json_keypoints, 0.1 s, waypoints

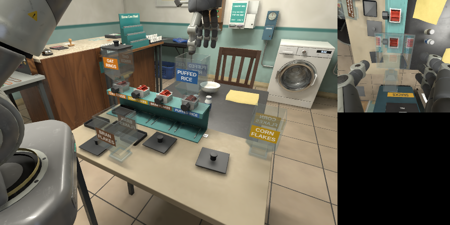R 627 326 394, 1 0 -100, 80 61 0, 120, tips 0 -73 176, 30 71 178, 0 71 178, -30 71 178. Base. Camera 224 -300 512, 35 80 -48, 91 -40 0
{"arm": {"points": [626.2, 325.7, 514.0, 571.3, 283.1, 393.7, 682.8, 368.1, 394.3], "thumb": [0.0, -72.9, 176.0], "index": [30.3, 70.9, 178.3], "middle": [0.0, 70.7, 178.4], "ring": [-30.3, 70.9, 178.0]}, "base": [0.0, 0.0, 0.000]}

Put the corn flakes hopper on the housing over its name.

{"arm": {"points": [657.0, 285.6, 505.1, 601.3, 242.7, 385.0, 713.4, 328.0, 385.2], "thumb": [0.0, -73.5, 175.9], "index": [30.3, 71.4, 178.2], "middle": [0.0, 71.2, 178.4], "ring": [-30.3, 71.1, 178.0]}, "base": [0.5, 0.0, -0.001]}
